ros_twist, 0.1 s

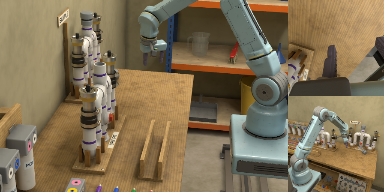R 545 -205 188, 8 -11 -99, -83 -55 0, 62. Base. Camera 317 1651 903, 11 -90 -42, -99 -14 3

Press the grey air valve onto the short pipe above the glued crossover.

twist: {linear: {x: 0.032, y: -0.015, z: -0.032}, angular: {x: 0.12, y: -0.05, z: -0.20}}
gripper: {position: 0.072}
cmd_vel: {linear: {x: 0.000, y: 0.000}, angular: {z: 0.00}}
